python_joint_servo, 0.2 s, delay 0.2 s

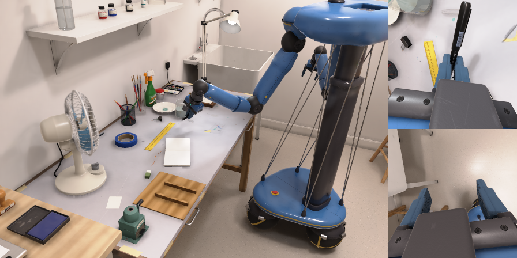R joints 34 -9 139 0 -105 22, 364 -410 861, 36 -24 -90, -80 -57 -16, 80. L joints 68 22 98 29 -110 -137, 356 633 853, 47 -6 -88, -87 -18 -45, 9. Torso joints 584. Base. Camera -941 1589 1660, 70 -53 -48, -60 -80 2
right.servo_j([0.601, -0.151, 2.429, 0.002, -1.829, 0.386])
right.gripper.move(0.080)
left.servo_j([1.192, 0.381, 1.706, 0.506, -1.912, -2.384])
left.gripper.move(0.009)
torso.move(0.584)
base.move(0.000, 0.000, 0.000)

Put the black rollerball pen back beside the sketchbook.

left.servo_j([1.216, 0.484, 1.584, 0.208, -1.935, -2.613])
left.gripper.move(0.000)
